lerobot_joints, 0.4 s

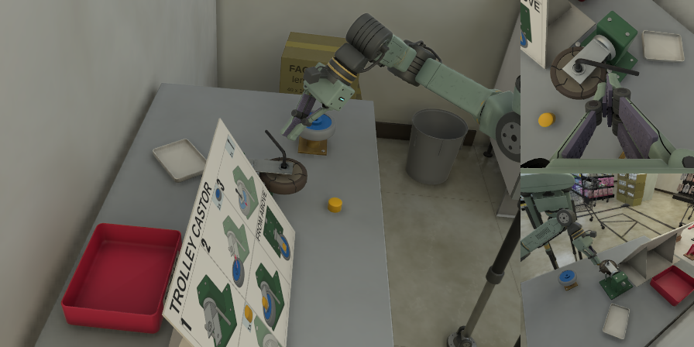R joints 53 85 -57 122 -99 90 20, 725 83 965, 52 31 -79, 66 -74 15, 0. Torso joints 563. Base. Camera 657 1069 1653, 10 -77 -63, -99 -16 3
{"j1.pos": 53.4, "j2.pos": 85.4, "j3.pos": -57.0, "j4.pos": 121.9, "j5.pos": -98.6, "j6.pos": 90.1, "j7.pos": 20.0, "grip.pos": 0, "t1.pos": 563.2, "forward.pos": 0.0, "left.pos": 0.0, "turn_left.pos": 0.0}

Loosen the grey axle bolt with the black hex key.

{"j1.pos": 47.0, "j2.pos": 95.7, "j3.pos": -60.4, "j4.pos": 109.2, "j5.pos": -87.5, "j6.pos": 98.1, "j7.pos": 44.6, "grip.pos": 0, "t1.pos": 562.8, "forward.pos": 0.0, "left.pos": -0.1, "turn_left.pos": 0.0}
